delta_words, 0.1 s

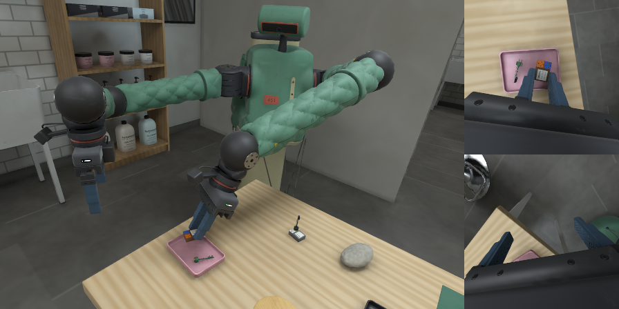R -276 370 527, 0 100 0, -30 0 95, 110. L -53 447 505, -41 89 -20, -43 0 90, 24. Camera 499, 3 44 90, 100 -6 0

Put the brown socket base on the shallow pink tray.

R right 0 tipaway 0 L left 1 down 5 away 1 tipaway 0 close 24
